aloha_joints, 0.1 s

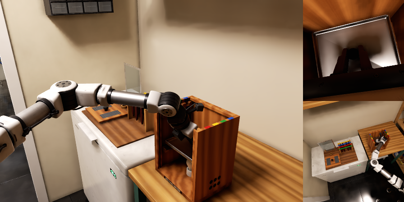R joints -17 97 94 89 108 65 -55, 848 -310 1003, 49 -23 -84, -40 -92 2, 23. Torso joints 687. Base. Camera 102 -623 1504, 77 52 -38, 55 -83 -3
[-0.296, 1.691, 1.632, 1.552, 1.892, 1.141, -0.957, 0.21, 0.687, 0.000, 0.000, 0.000]

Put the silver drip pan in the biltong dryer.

[-0.294, 1.674, 1.648, 1.552, 1.913, 1.126, -0.965, 0.00, 0.687, 0.000, 0.000, 0.000]
